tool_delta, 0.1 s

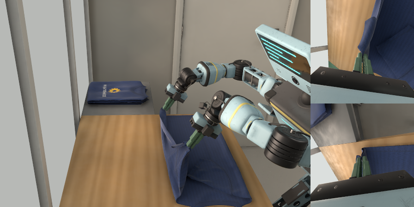R 80 810 1560, -51 86 -4, 86 51 7, 5. L 158 707 1062, -52 85 -5, 85 52 8, 5. Base. Camera 874, 1 45 89, 100 -3 0

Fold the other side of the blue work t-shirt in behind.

R500506499506499499502 L499521497506500500502 B500500500
